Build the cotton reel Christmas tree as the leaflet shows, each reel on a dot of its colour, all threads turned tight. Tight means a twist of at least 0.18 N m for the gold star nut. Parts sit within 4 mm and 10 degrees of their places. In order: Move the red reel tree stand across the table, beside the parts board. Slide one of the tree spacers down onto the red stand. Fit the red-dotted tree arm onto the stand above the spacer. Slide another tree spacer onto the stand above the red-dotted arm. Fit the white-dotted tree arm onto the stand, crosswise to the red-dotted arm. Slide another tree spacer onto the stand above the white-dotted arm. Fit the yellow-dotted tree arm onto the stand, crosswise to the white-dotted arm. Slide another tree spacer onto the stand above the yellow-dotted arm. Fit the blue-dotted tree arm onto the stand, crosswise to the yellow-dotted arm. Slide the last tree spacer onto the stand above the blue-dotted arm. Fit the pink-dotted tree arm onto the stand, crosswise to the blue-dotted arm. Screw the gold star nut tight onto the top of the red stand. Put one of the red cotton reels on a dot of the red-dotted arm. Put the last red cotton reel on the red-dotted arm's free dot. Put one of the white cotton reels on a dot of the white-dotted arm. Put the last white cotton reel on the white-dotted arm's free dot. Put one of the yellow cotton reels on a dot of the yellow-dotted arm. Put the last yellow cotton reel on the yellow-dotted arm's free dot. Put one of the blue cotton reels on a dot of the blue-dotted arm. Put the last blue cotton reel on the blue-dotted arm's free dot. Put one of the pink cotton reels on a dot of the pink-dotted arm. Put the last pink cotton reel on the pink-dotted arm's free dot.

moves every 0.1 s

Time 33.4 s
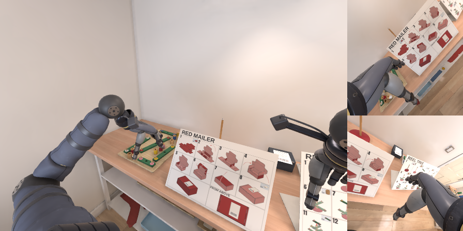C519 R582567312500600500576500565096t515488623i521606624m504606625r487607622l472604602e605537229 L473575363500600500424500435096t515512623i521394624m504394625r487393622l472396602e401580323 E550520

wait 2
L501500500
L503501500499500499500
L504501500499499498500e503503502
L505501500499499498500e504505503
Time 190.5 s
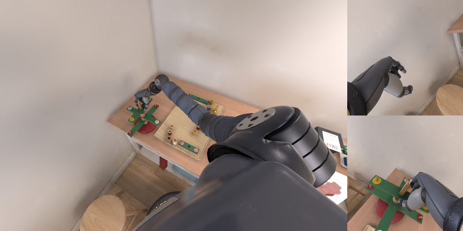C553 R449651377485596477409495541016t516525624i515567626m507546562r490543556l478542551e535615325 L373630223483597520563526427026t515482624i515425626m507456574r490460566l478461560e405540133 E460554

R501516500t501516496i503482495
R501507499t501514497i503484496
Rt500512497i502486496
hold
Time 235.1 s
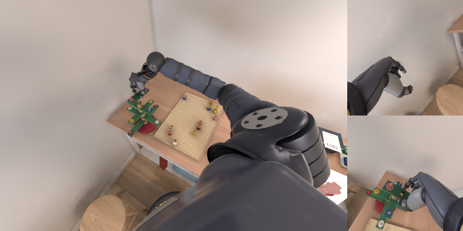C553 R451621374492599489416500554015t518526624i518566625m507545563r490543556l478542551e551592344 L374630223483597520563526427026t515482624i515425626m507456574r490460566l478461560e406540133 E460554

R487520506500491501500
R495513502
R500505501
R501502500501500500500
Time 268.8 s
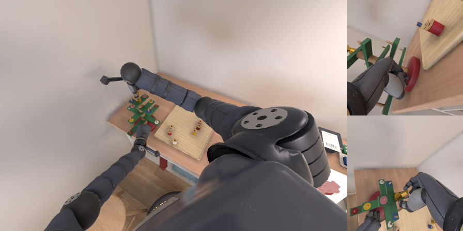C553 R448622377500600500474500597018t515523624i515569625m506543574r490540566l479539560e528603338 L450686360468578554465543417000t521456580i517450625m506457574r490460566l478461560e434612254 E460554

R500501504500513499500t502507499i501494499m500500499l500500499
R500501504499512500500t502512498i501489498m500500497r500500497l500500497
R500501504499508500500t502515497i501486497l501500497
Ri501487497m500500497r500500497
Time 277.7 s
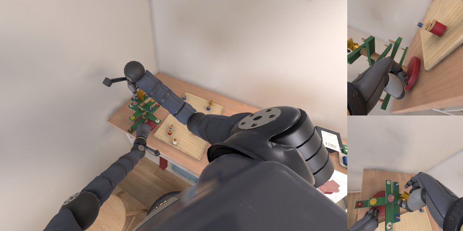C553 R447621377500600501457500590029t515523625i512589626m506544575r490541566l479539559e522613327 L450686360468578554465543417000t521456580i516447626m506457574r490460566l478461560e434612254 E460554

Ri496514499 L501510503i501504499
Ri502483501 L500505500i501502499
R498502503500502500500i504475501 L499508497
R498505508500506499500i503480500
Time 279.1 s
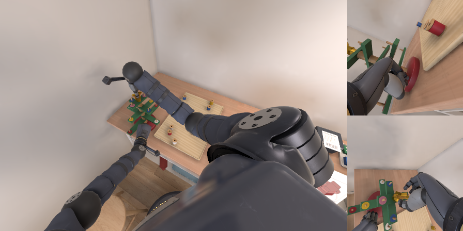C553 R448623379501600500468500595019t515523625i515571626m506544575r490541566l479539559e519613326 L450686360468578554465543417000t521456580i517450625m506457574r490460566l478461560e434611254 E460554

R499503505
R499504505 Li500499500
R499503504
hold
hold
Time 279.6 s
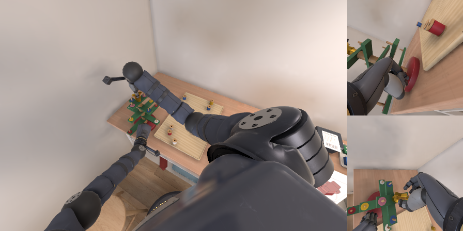C553 R447624380501600500468500595019t515523625i515571626m506544575r490541566l479539559e519612326 L450686360468578554465543417000t521456580i517450625m506457574r490460566l478461560e434612254 E460554

R499497495499495500500t500499500i500501500
R498493490499488501500 Li500499500
R499491493500479501500
R499490499500470500500
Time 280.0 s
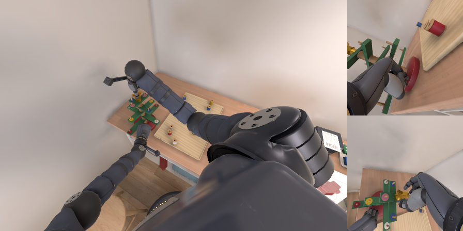C553 R447620377500600500451500587021t515522625i515572626m506544575r490541566l479539559e522612327 L450686360468578554465544417000t521456580i517449625m506457574r490460566l478461560e435612254 E460554

R499492503499461500500 Li500499500
R499495504499454500500
R500499503499451501500
R500500503499454501500
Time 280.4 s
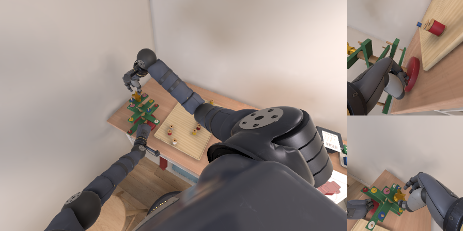C553 R447617377501600500412501547021t515522625i515572626m506544575r490541566l479539559e529607334 L450686360468578554465543417000t521456580i517450625m506457574r490460566l478461560e434612254 E460554

R499501503499472501500
R499502503499490501500
hold
hold
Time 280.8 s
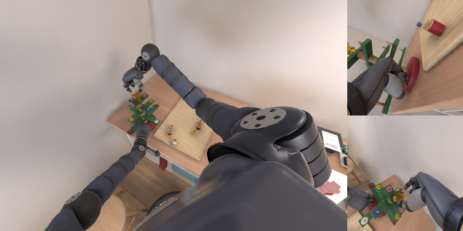C553 R447617377500600500401500514021t515522625i515572626m506544575r490541566l479539559e530604337 L450686360468578554465544417000t521456580i517450625m506457574r490460566l478461560e434612254 E460554

L499508499
R499502502500497500500t500501500i500499500
R499502502500479499500
R500502502500461499500 Li500498500
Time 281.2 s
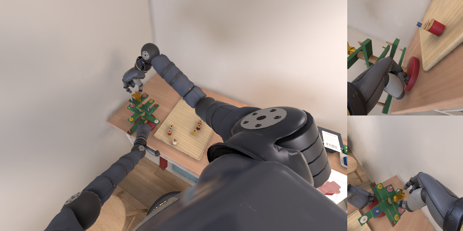C553 R447618376500600500400500508020t515522625i515571626m506544575r490541566l479539559e529602339 L450686360468578554465543417000t521456580i517449625m506457574r490460566l478461560e434612254 E460554

R500501503500453500500
R499502502500451500500
R498501502500451500500
R499501502500451500500
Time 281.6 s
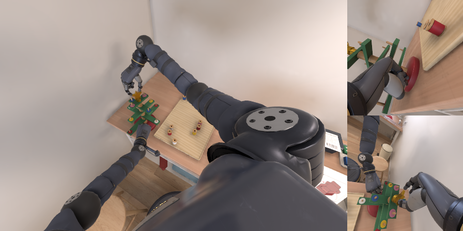C553 R447618376501600500426501433019t515523625i515571626m506544575r491541566l479539559e517589345 L450686360468578554465543417000t521456580i517449625m506457574r490460566l478461560e434612253 E460554

R499501503499451500500
R499502503499453500500
R499502502500462500500
R500502501500472500500
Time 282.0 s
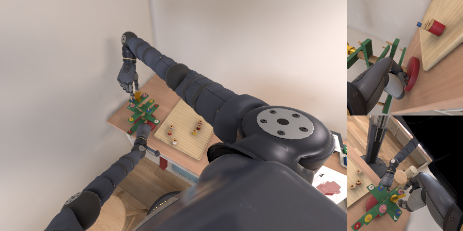C553 R447618376500600500484500401019t515523625i515571626m506544575r490541566l479539559e499571346 L450686360468578554465543417000t521456580i517449625m506457574r490460566l478461560e434612254 E460554

R501502502500478500500 Li500499500
R501501503500485500500e471471488
hold
R500502502500498499500
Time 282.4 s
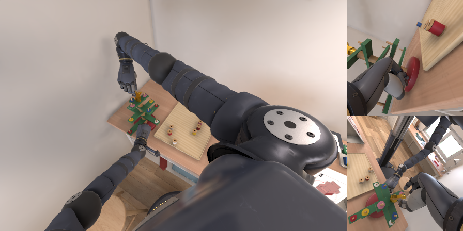C553 R447617376500600500507500400019t515523625i515571626m506544575r490541566l479539559e489561342 L450686360468578554465543417000t521456580i517449625m506457574r490460566l478461560e435612254 E460554

L499509499
hold
hold
R499504503500499500500t500499500i500501500e497498498
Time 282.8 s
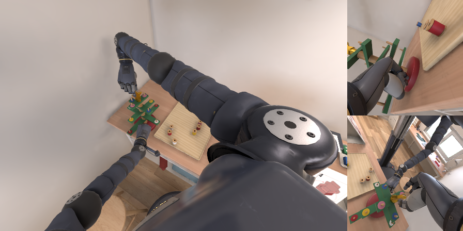C553 R447618376501600500508500400019t515523625i515571626m506544575r491541566l479539559e488561341 L450686360468578554465544417000t521456580i517449625m506457574r490460566l478461560e435612254 E460554

R500505502
R499503502500499500500
Rt500499500 L499508499
hold
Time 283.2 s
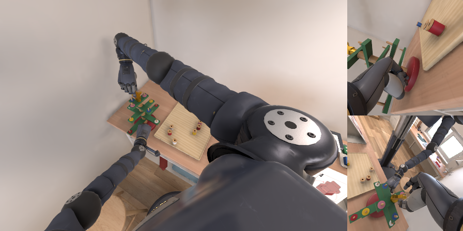C553 R447618376501600501510501400021t515522625i515572626m506544575r490541566l479539559e487560341 L450686360468578554465543417000t521456580i517449625m506457574r490460566l478461560e434612254 E460554

hold
R500501504499505501500t500505500i500495500e511508506
R501501506499510501500t500505499i500495499m500500499e520514512
R503502507499513500500t500504500i500496500e524515511 L499508500
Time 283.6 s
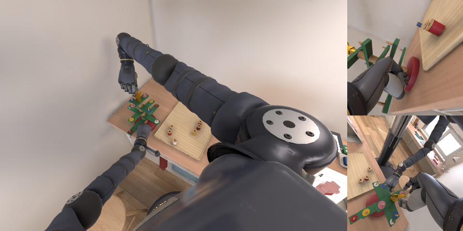C553 R448618377500600500502500400016t515525624i515569626m506544574r490541566l479539559e492563343 L450687360468578554465543417000t521456580i517449625m506457574r490460566l478461560e435612254 E460554

R502501506499515500500t500505499i500495499
R500499505500517500500t501510498i501490498m500500497r500500498l500500498
R499499503500520500500t500499500i500501500m500500501r500500501l500499500 Li500499500
R500499502499523501500t500497501l500500501
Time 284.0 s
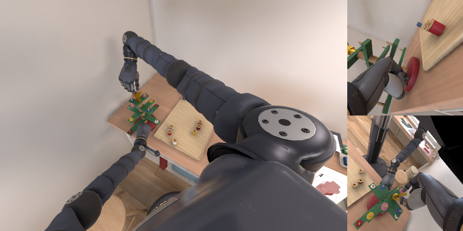C553 R448617378500600500476500403006t516532623i516562624m507543572r491541565l479539558e503571347 L450686360468578554465543417000t521456580i517449625m506457574r490460566l478461560e435612254 E460554

R500498503499527501500i499506501
R500499503500532500500
R500500503500537500500t500499500e540526501
R500501502499541500500
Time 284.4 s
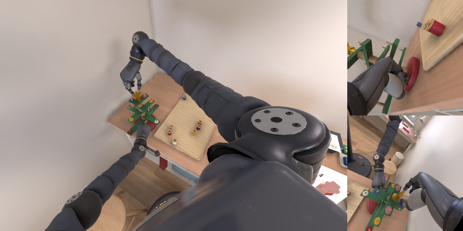C553 R448616378500600501434501425014t515527625i515567625m507544575r491541566l479539560e518583349 L450686360468578554465543417000t521456580i517449625m506457574r490460566l478461560e435612254 E460554

R499502502499544500500
R499502502499545500500
R499501502499545501500
R499502502500541501500
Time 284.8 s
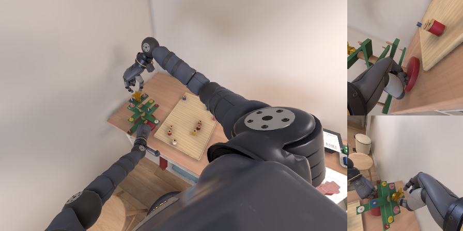C553 R448617378500600500401500484014t515526624i515567625m507544575r491541566l479539560e534593346 L450686360468578554465543417000t521456580i517449625m506457574r490460566l478461560e435612254 E460554

R499505502500535500500
R499507502499526500500
R499509502499518500500
R499510503500511500500
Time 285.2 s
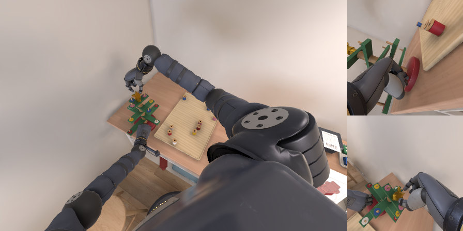C553 R448618378499600500403499522014t515526624i515567625m507544575r491541566l479539560e539597343 L450686360468578554465543417000t521456580i517449625m506457574r490460566l478461560e435612254 E460554

R499510502500506500500
R499509502
R499507502
hold
